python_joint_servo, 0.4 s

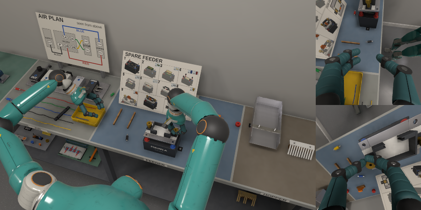R joints 131 37 -129 83 -41 59 154, 504 -90 1012, 0 0 -100, 35 94 0, 6, tips 0 -13 144, 12 0 141, -12 22 147. L joints 65 81 -47 88 -54 78 -154, 480 287 1045, 5 -62 -78, -100 -9 0, 37, tips 0 27 145, 12 -27 147, -12 -26 147. Torso joints 482. Base. Camera -178 -278 2054, 59 23 -77, 33 -94 -3
right.servo_j([2.295, 0.645, -2.248, 1.456, -0.718, 1.038, 2.688])
right.gripper.move(0.006)
right.move_thumb(0.000, -0.013, 0.144)
right.move_index(0.012, 0.000, 0.141)
right.move_middle(-0.012, 0.022, 0.147)
left.servo_j([1.138, 1.410, -0.827, 1.544, -0.942, 1.357, -2.688])
left.gripper.move(0.037)
left.move_thumb(0.000, 0.027, 0.145)
left.move_index(0.012, -0.027, 0.147)
left.move_middle(-0.012, -0.026, 0.147)
torso.move(0.482)
base.move(0.000, 0.000, 0.000)

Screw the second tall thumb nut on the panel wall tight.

right.servo_j([2.287, 0.641, -2.249, 1.442, -0.720, 1.041, 2.681])
right.gripper.move(0.019)
right.move_thumb(0.000, -0.020, 0.145)
right.move_index(0.012, 0.013, 0.143)
right.move_middle(-0.012, 0.028, 0.148)
left.servo_j([1.141, 1.406, -0.827, 1.540, -0.944, 1.359, -2.688])
left.move_thumb(0.000, 0.028, 0.145)
